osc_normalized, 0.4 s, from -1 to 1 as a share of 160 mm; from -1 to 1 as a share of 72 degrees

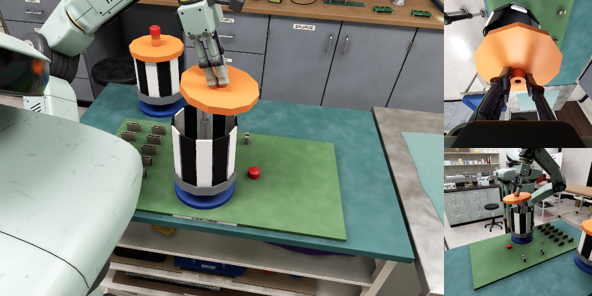R 564 -168 350, 1 -30 -95, 100 1 1, 28. Base. Camera -50 -342 693, 73 19 -65, 28 -96 3

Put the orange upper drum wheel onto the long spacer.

[-0.068, 0.174, -0.073, -0.087, -0.004, 0.025, 1.00, 0.000, 0.000, 0.000]
